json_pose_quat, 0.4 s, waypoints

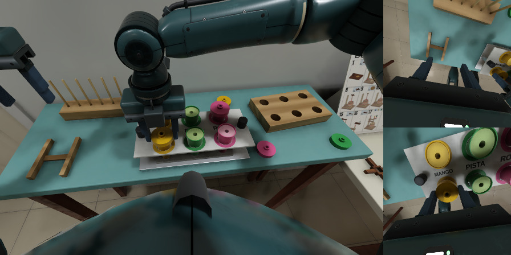R 346 70 107, 0 0 -100, 12 -99 0, 51. L 368 329 198, 0 0 -100, 12 -99 0, 68. Base. Head 0 50. Camera 106 0 418, 64 0 -77, 0 -100 0
{"right": {"position": [0.346, 0.070, 0.107], "rotation": [0.002, -0.998, -0.060, -0.002], "gripper": 0.051}, "left": {"position": [0.368, 0.329, 0.198], "rotation": [0.002, -0.998, -0.060, -0.002], "gripper": 0.068}, "base": [0.000, 0.000, 0.000], "head": [0.002, 0.873]}

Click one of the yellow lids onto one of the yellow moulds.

{"right": {"position": [0.345, 0.070, 0.106], "rotation": [-0.001, -0.998, -0.060, 0.002], "gripper": 0.068}, "left": {"position": [0.368, 0.329, 0.197]}}
